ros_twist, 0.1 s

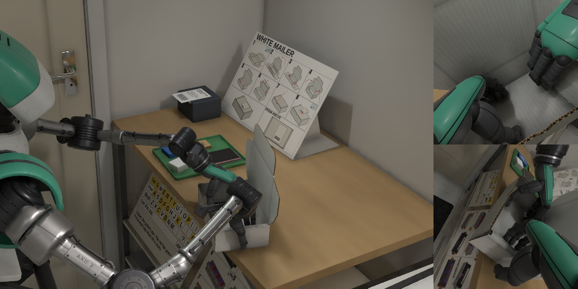R 594 -209 845, 19 -7 -98, 20 98 -3, 50, tips 15 21 124, 21 87 125, 4 84 125, -13 78 122, -27 75 109. L 618 -80 839, -3 -28 -96, -95 30 -6, 63, tips 19 -9 124, 21 -87 125, 4 -88 125, -12 -90 121, -27 -89 109. Base. Camera -12 -1390 1834, 36 80 -48, 92 -40 2

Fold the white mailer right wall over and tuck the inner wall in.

right_twist: {linear: {x: 0.000, y: 0.000, z: 0.000}, angular: {x: 0.00, y: 0.00, z: 0.00}}
right_gripper: {position: 0.049}
right_thumb: {thumb_x: 0.000, thumb_y: 0.000, thumb_z: 0.000}
right_index: {index_x: 0.000, index_y: 0.000, index_z: 0.000}
right_middle: {middle_x: 0.000, middle_y: 0.000, middle_z: 0.000}
right_ring: {ring_x: 0.000, ring_y: 0.000, ring_z: 0.000}
right_little: {little_x: 0.000, little_y: -0.016, little_z: 0.000}
left_twist: {linear: {x: 0.000, y: 0.000, z: 0.000}, angular: {x: 0.00, y: 0.00, z: 0.00}}
left_gripper: {position: 0.066}
left_thumb: {thumb_x: 0.000, thumb_y: 0.000, thumb_z: 0.000}
left_index: {index_x: 0.000, index_y: 0.000, index_z: 0.000}
left_middle: {middle_x: 0.000, middle_y: 0.000, middle_z: 0.000}
left_ring: {ring_x: 0.000, ring_y: 0.000, ring_z: 0.000}
left_little: {little_x: 0.000, little_y: 0.000, little_z: 0.000}
cmd_vel: {linear: {x: 0.000, y: 0.000}, angular: {z: 0.00}}
